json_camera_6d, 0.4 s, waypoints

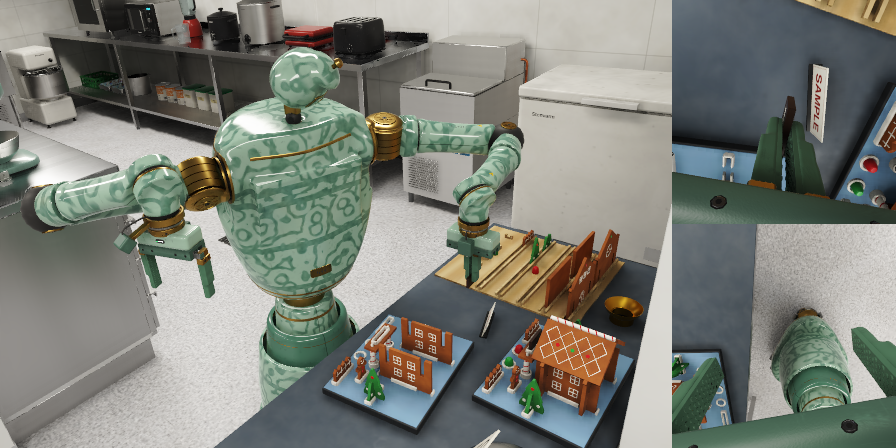R -284 113 1018, 9 88 46, -92 -11 37, 110. L 322 120 1305, 10 88 47, 78 23 -58, 5. Base. Camera 871, -9 -88 -47
{"right": {"position": [-0.284, 0.113, 1.018], "rotation": [-0.379, 0.459, -0.803, -0.921, -0.106, 0.374], "gripper": 0.110}, "left": {"position": [0.322, 0.120, 1.305], "rotation": [0.619, -0.425, 0.661, 0.780, 0.230, -0.583], "gripper": 0.005}, "base": [0.000, 0.000, 0.000]}

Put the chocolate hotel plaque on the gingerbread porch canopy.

{"right": {"position": [-0.284, 0.113, 1.018], "rotation": [-0.379, 0.460, -0.803, -0.921, -0.106, 0.374], "gripper": 0.110}, "left": {"position": [0.189, 0.155, 1.211], "rotation": [0.574, -0.432, 0.696, 0.814, 0.207, -0.543], "gripper": 0.006}, "base": [0.000, 0.000, 0.000]}
